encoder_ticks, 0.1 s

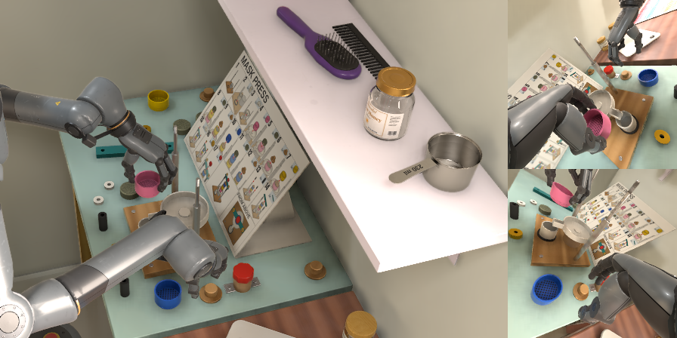R joints -6 45 -20 112 55 -53 -28, 458 -237 81, 0 1 -100, 64 77 0, 54, tips 16 11 123, 27 82 125, 6 82 125, -13 40 67. L joints -7 17 -46 122 -5 -70 19, 405 15 141, -1 0 -100, -87 49 1, 51, tips 17 -12 124, 26 -79 125, 6 -80 125, -14 -43 56. Torso joints 763. Base. Camera 139 -1202 1350, 29 67 -68, 94 -32 8
1981,2557,1815,3324,2677,1440,1730,54,16,11,123,27,82,125,6,82,125,-13,40,67,1969,2238,1521,3438,1996,1247,2262,51,17,-12,124,26,-79,125,6,-80,125,-14,-43,56,763,0,0,2048

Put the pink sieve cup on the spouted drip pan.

1981,2557,1815,3324,2677,1440,1729,54,17,11,123,27,82,125,6,82,125,-13,40,67,2060,2189,1528,3328,2021,1261,2276,36,18,-24,123,27,-74,124,6,-73,124,-13,-43,56,763,0,0,2048
